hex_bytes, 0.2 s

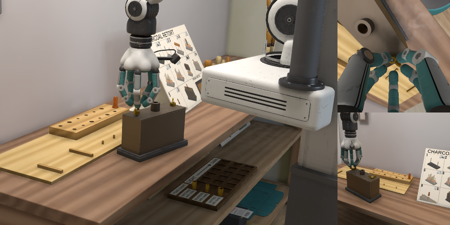R -59 419 1475, 0 100 0, -63 0 -78, 25, tips 0 -20 147, 20 -6 147, 12 16 146, -12 16 147, -20 -6 147. Base. Camera 580, 2 29 96, 100 -6 0

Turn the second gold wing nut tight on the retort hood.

8047F1800805804300D83800800800800800800800800800800800800800800800800800800
